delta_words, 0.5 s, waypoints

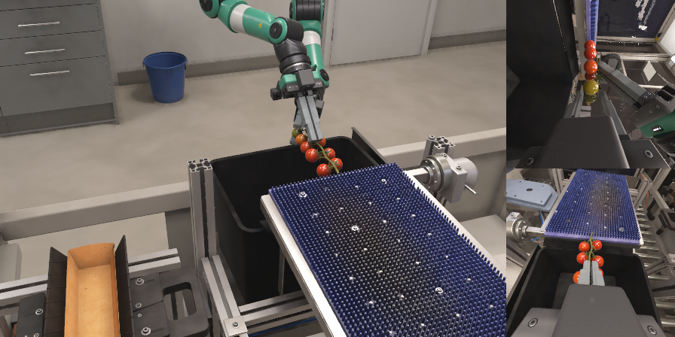R 133 538 936, 24 66 -71, -94 -1 -33, 3. L 98 560 991, -25 6 -97, 12 -99 -10, 33. Base. Camera 566, 0 55 83, 100 -1 0

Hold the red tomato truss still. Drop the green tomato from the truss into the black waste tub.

R right 0 tipaway 0 close 3 L right 0 tipaway 0 close 33 B501500500
